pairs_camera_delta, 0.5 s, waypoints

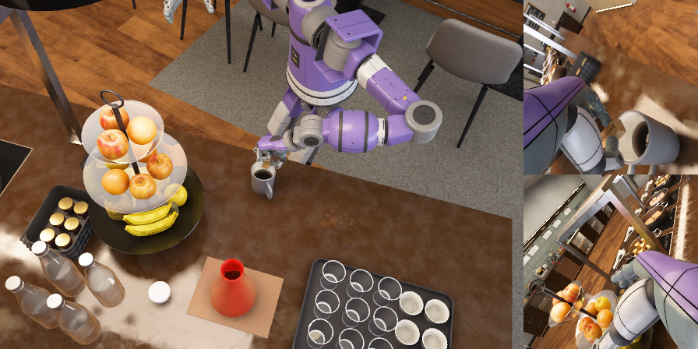R -191 -429 1213, 3 95 -30, -99 7 11, 96, tips 15 -12 123, 21 106 124, 4 106 125, -13 107 122. L 15 -32 1429, -20 72 66, 88 43 -21, 7, tips 18 -31 107, 19 -61 109, 6 -45 63, -10 -44 55. Camera 2225, 4 -53 -85

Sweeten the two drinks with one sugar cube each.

R: position x=+0 y=+0 z=+0 rotation rx=-0.1 ry=+0.0 rz=+0.0 | L: position x=-10 y=+15 z=+27 grip=-7 thumb thumb_x=+0 thumb_y=-5 thumb_z=-3 index index_x=+1 index_y=+9 index_z=-4 middle middle_x=+0 middle_y=+0 middle_z=+0 ring ring_x=+0 ring_y=+0 ring_z=+0
